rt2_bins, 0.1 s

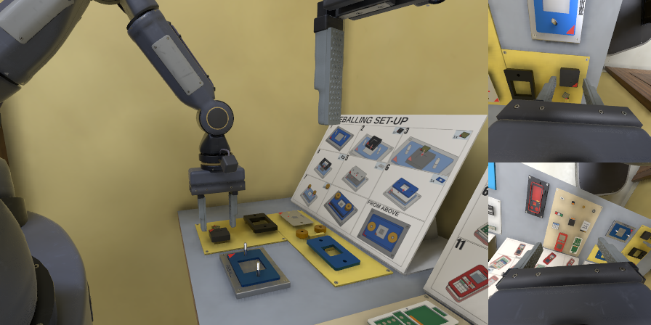R 335 -335 1078, 0 0 -100, 0 100 0, 110. L 451 54 845, 0 1 -100, -91 42 0, 52. Base. Camera 125 -402 1078, 65 74 -18, 75 -67 -2

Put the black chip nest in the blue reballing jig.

0 128 128 128 128 128 128 0 128 128 125 127 127 128 134 128 128 128
